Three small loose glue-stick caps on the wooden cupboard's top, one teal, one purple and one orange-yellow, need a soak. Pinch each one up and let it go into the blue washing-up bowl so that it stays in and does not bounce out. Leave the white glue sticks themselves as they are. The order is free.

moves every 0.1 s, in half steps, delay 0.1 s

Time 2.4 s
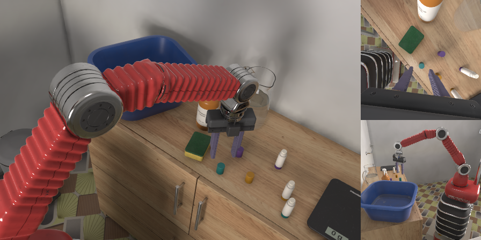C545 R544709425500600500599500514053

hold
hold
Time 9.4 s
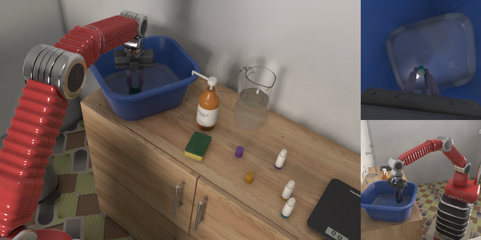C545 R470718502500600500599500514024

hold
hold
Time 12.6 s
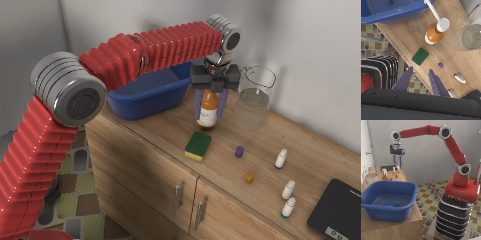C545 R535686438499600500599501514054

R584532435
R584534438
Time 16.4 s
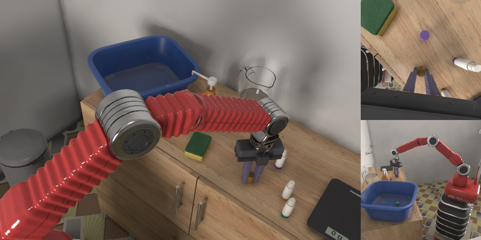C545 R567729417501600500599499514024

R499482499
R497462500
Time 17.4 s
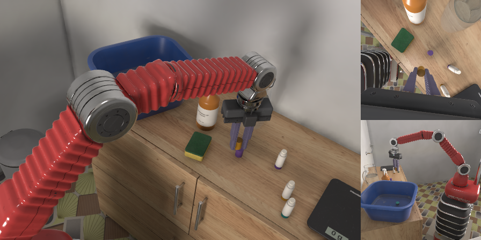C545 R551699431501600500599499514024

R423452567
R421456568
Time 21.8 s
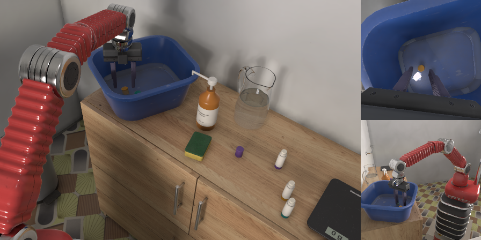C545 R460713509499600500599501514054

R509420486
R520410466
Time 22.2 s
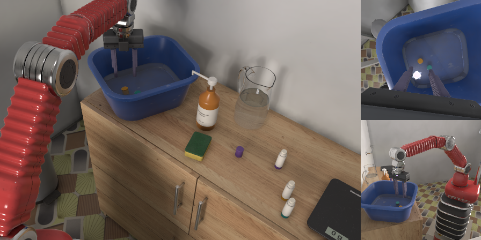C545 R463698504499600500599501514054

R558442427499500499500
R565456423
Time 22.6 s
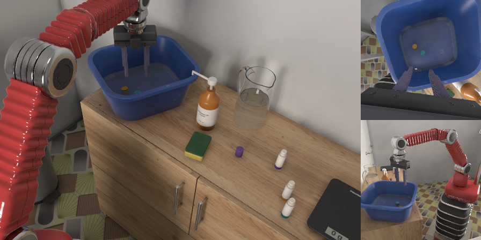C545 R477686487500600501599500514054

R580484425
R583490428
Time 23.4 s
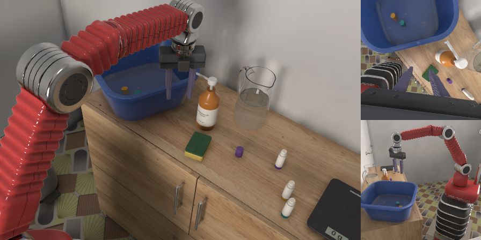C545 R512685461499600500599501514054

R595518449
R597520453
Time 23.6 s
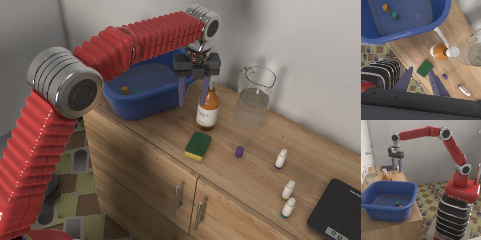C545 R524688454499600500599501514054

R598524458500500497500
R600530462
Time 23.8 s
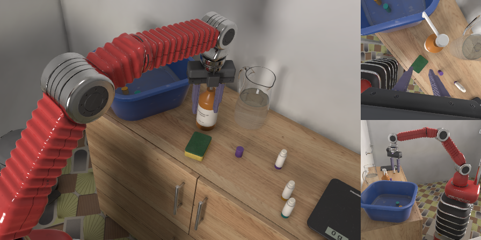C545 R535691450499600500599501514054

R598532466
R595538472499500499500
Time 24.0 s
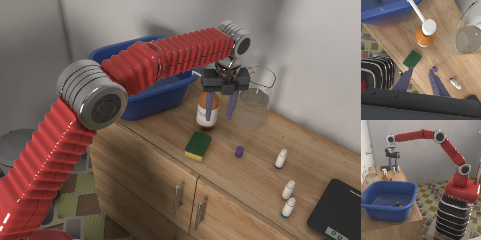C545 R545694446500600500599500514054

R588542476
R571546484
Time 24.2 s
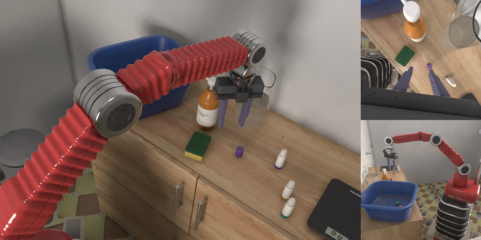C545 R555699444500600500599501514054

R552544491
R528538498
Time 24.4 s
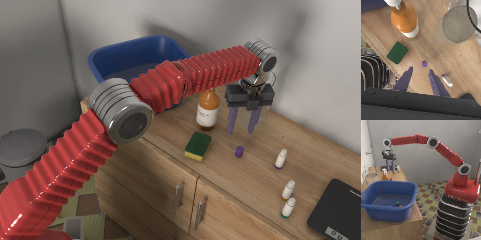C545 R560704443500600500599500514054

R511528497
R501512499
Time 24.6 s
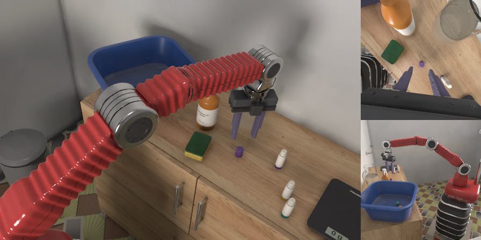C545 R562707443500600500599500514054

hold
R500498500
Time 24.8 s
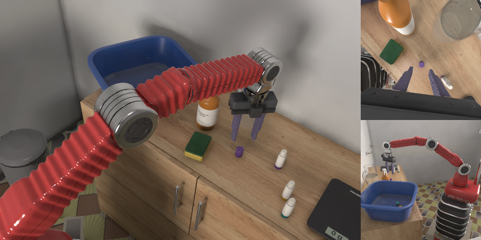C545 R562708443500600500599500514054

hold
R500502500
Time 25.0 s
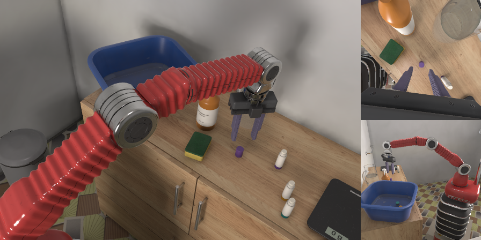C545 R562708443500600500599500514054

R500520500
R501542501
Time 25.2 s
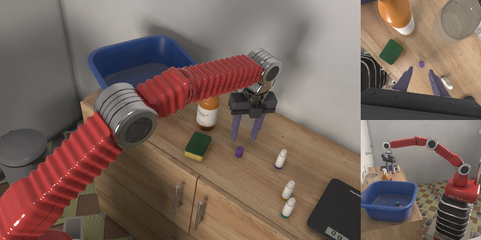C545 R562710443500600500599500514054

R503564500
R501572499
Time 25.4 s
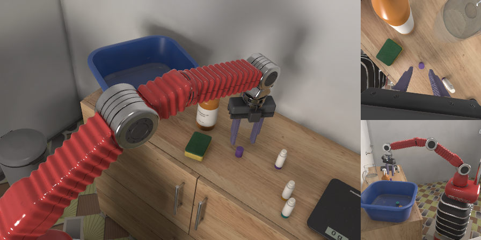C545 R562716443500600500599500514054

R501564499
R500550500
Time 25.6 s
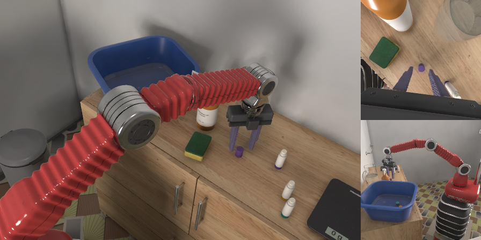C545 R562724443500600500599500514054

R500536500
R500522500
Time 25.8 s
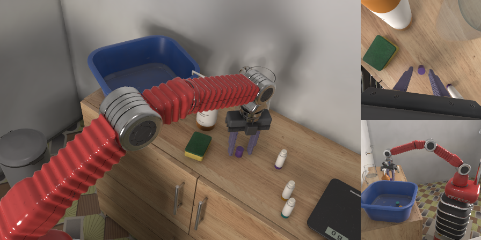C545 R562728443500600500599500514054

R500508500
hold
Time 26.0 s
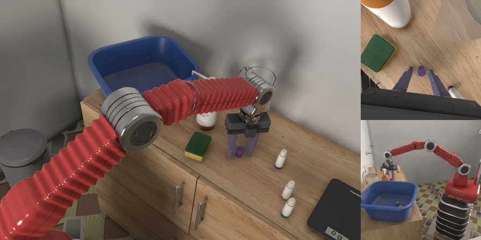C545 R562730443500600500599500514054

hold
R500498500501500499460
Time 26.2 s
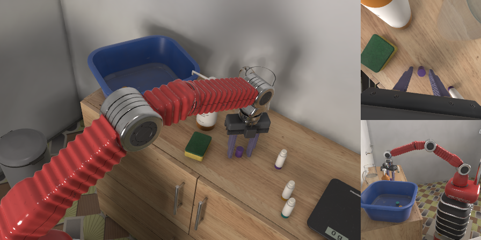C545 R562729443500600500599500514054

R500498500501500499460
R501496499500500500460
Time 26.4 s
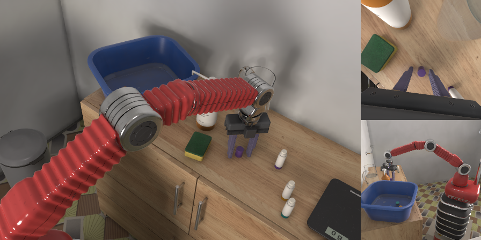C545 R562730443501600500599499514051

R499498499500500500460
R499498499500500500460
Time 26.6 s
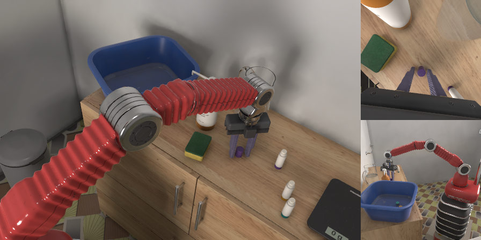C545 R562729443501600500599499514038

R500496500500500500467
hold
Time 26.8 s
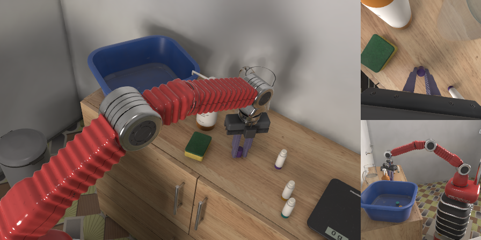C545 R562729443501600500599499514024

hold
hold
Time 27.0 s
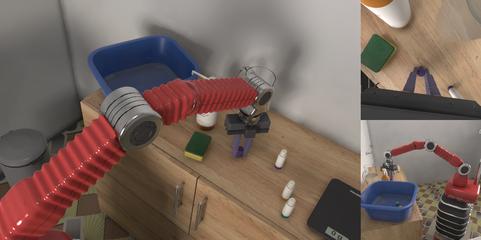C545 R562729443501600500599499514024

hold
R499482499
R499464499
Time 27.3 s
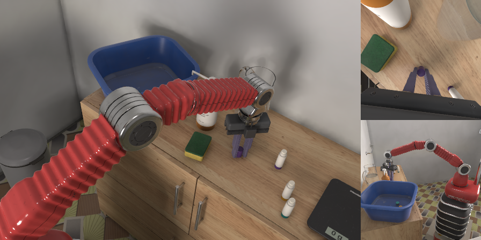C545 R562729443501600500599499514024

R494440500
R486428503
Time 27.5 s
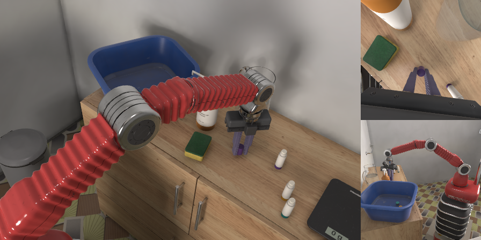C545 R562723443501600500599499514024

R469414505
R452412508501500501500
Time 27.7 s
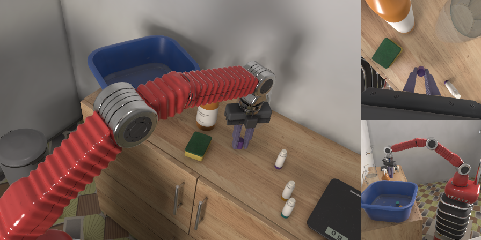C545 R559714443501600500599499514024

R438414513
R426422519503500500500
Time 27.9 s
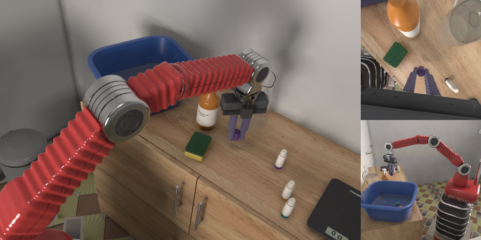C545 R553705445501600501599499514024

R419432526
R416438531503500500500
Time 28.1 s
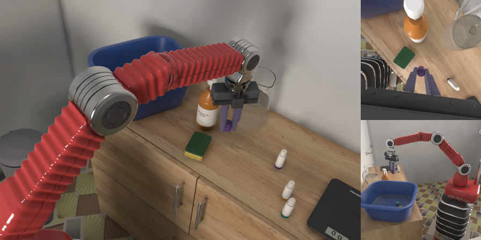C545 R544698447502600502599498514024

R415448536503500500500
R413450540503500500500
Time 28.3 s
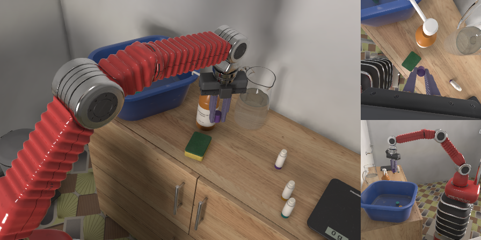C545 R537694450502600503599497514024

R412456547503500500500
R413462551504500501500
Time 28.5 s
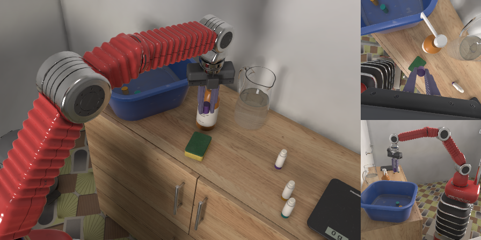C545 R526688455503600504599497513024

R416468557506500500500
R417474561
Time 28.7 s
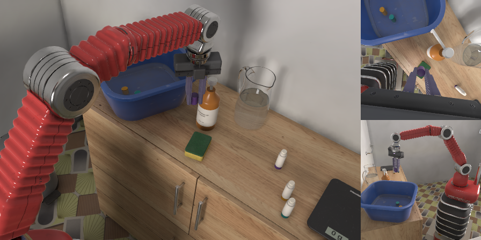C545 R517685461503600506599496513024

R417478567504500499500
R420486572
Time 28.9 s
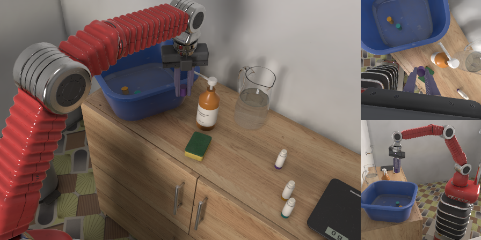C545 R510683466503600507599496513024

R425494575506500500500
R428502578
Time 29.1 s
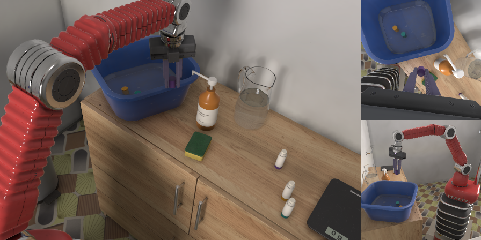C545 R500682476504600508599495513024

R434510581506498500500
R439522584504498499500
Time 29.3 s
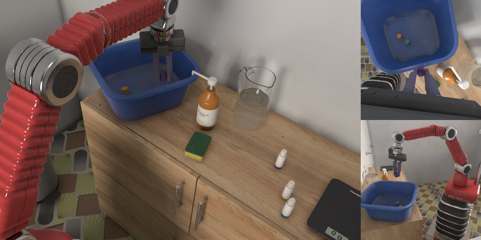C545 R493683484504599510599494514024

R449536583504500499500
R456550581504500499500
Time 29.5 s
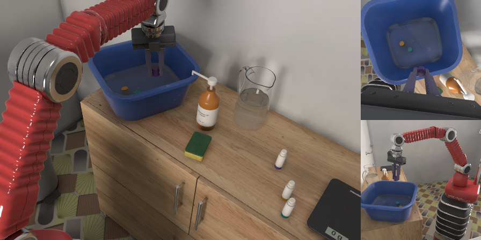C545 R488686491505599510599494514024

R469568572506500500500
R481580561
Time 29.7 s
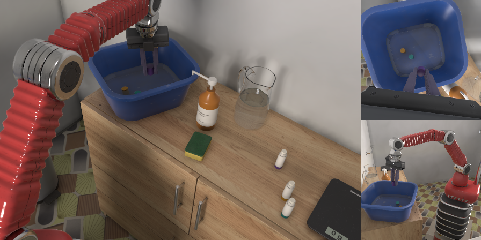C545 R483694501505599512599493514024

R491584545
R497580531
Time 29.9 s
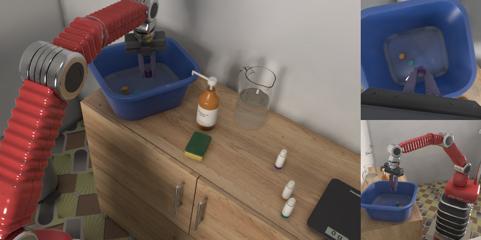C545 R482701505505599512599493513024

R503568517
R503556509
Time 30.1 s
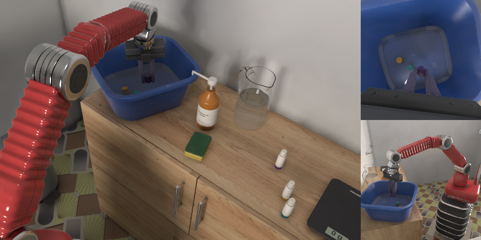C545 R482711508505599513599493514024

R503538506
R501524504501500499500
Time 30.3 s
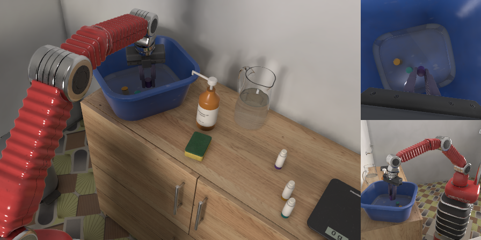C545 R482716509505599513599493513024

R501510501
hold
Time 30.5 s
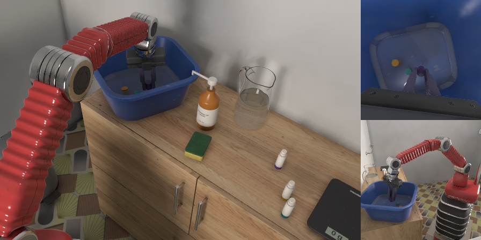C545 R482717509506599513599493514024

hold
hold
R499494499500500500540
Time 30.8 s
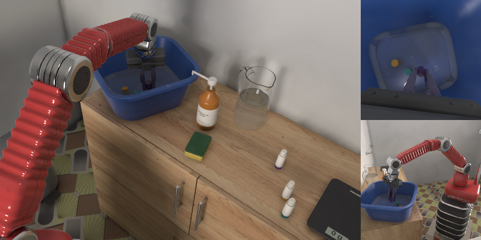C545 R482717509506599513599493513024

R499492499500500500540
R500488497500500500540
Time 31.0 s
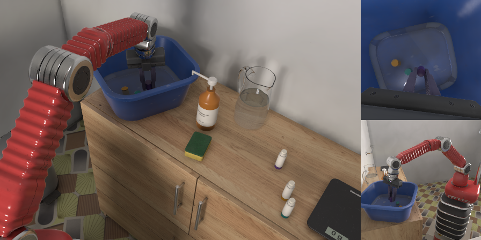C545 R482717509506599513599493513024

R500486497500500500540
R500478500500500500540
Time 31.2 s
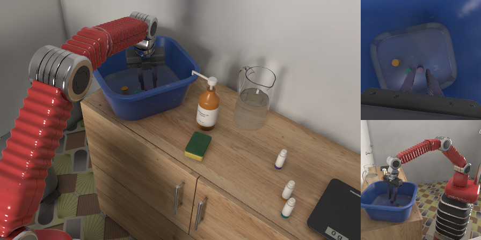C545 R482716509506599513599493513042

R500468500500500500540
R500454497500500500540
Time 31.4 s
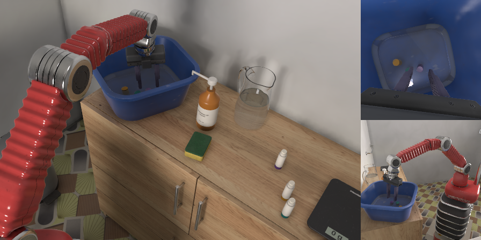C545 R482714509506599513599493513056

R499440496500500500540
R497424494500500500540
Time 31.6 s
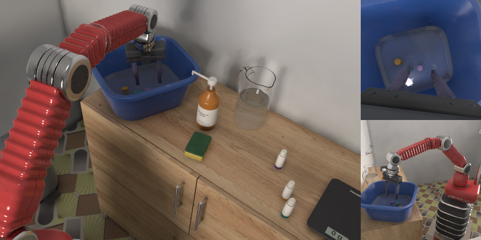C545 R482707509506599513599493513078

R497410491500500500540
R496404487500500500540
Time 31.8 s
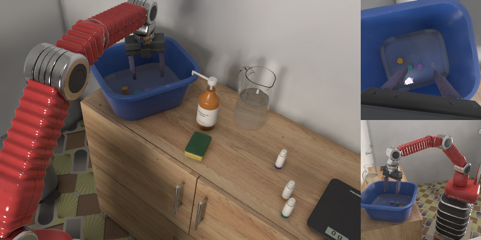C545 R482698508506599513599492513096

R493404484
R492404480
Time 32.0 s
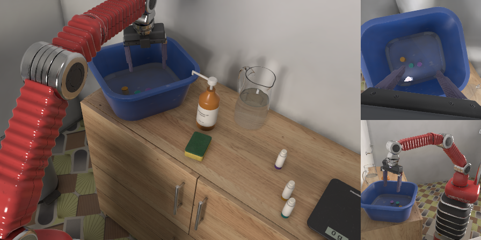C545 R481688506506599514599492513114

R490410476
R490420476
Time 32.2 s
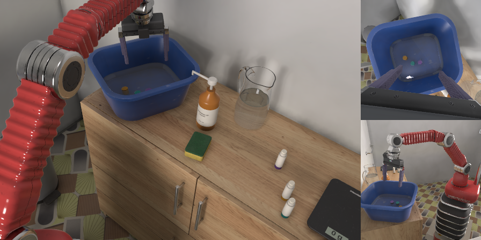C545 R481681505506599514599492513127

R492436477
R493454482
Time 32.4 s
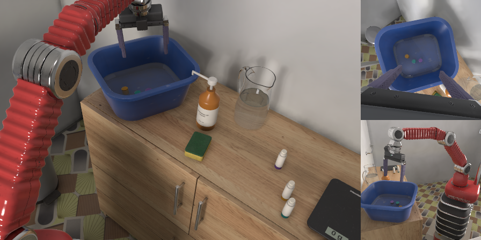C545 R479671502506599514599492513127

R495470486
R497482491
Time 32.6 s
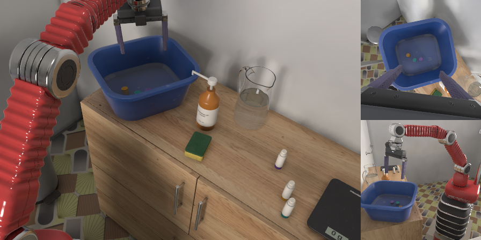C545 R479668500506599514599492513127

R499492496
hold
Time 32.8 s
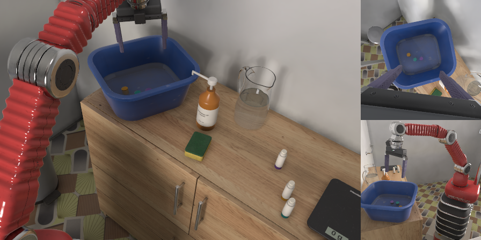C545 R479667500506599513599492513127

hold
hold
